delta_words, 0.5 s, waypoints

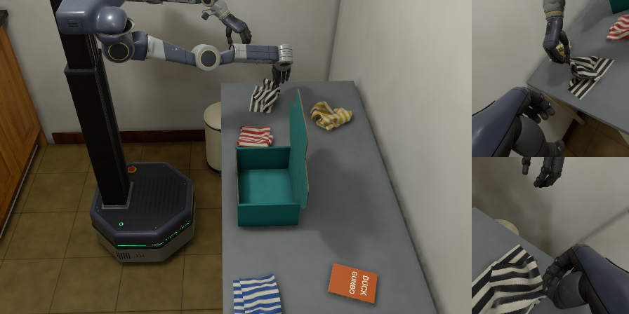R 163 1152 1660, 0 100 4, 3 -4 100, 0, tips 15 43 122, 21 56 125, 4 54 124, -13 52 122, -28 53 110. L 4 1103 1865, 12 99 -7, -87 14 47, 43, tips 15 -18 124, 21 -75 125, 4 -76 126, -13 -76 122, -28 -78 109. Base. Camera 2044, 0 69 72, 100 0 0

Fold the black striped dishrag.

R down 1 cw 2t502508497i500492497m500500500r500500500l500500500 L right 0 close 1t500500500i500500500m500500500r500500500l500500500 B500500500
